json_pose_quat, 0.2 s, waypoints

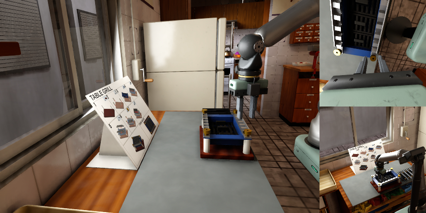R 402 153 165, 0 0 -100, -96 -27 0, 32. Base. Camera 568 865 410, 17 -94 -29, -98 -17 -5
{"arm": {"position": [0.402, 0.153, 0.165], "rotation": [0.001, -0.796, 0.605, -0.001], "gripper": 0.032}, "base": [0.000, 0.000, 0.000]}

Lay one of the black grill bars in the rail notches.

{"arm": {"position": [0.412, 0.107, 0.161], "rotation": [-0.003, -0.858, 0.514, 0.001]}}
